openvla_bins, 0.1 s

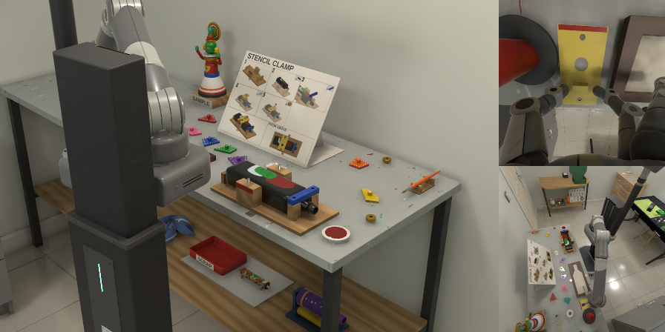R -475 -140 2346, 1 89 45, 69 32 -65, 42, tips 0 -35 175, 30 123 158, 0 30 177, -30 124 158. Base. Camera 950, -1 -89 -45

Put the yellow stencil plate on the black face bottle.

129 129 129 128 128 128 50 128 132 128 128 124 131 128 121 127 128 125 132 128 128 128
